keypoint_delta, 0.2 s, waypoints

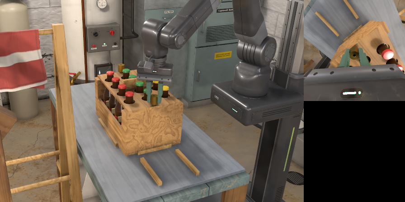R 25 536 1107, 0 100 0, -99 0 16, 23. Base. Camera 741, 1 44 90, 100 -3 0

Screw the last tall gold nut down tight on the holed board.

R501500500475500499522499502 B500500500
